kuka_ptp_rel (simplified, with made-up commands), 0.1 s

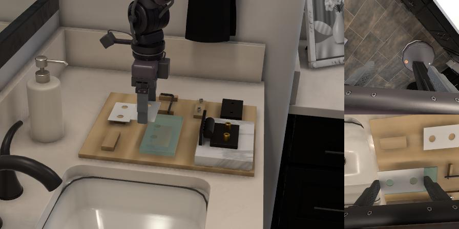R joints -11 108 -13 99 -62 14 141, 372 -526 105, 0 0 -100, -63 -78 0, 89. L joints 7 138 18 128 -71 51 142, 342 295 351, 0 0 -100, 0 -100 0, 110. Torso joints 836. Base. Camera 897 430 697, -46 -74 -49, -86 51 3

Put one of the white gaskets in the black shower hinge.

R: PTP_REL {A1 5.63, A2 2.51, A3 -7.40, A4 5.24, A5 2.98, A6 -0.65, A7 2.34}
R: GRIP(86.0)
L: PTP_REL {A1 0.08, A2 -0.03, A3 -0.02, A4 0.06, A5 -0.02, A6 0.00, A7 0.01}
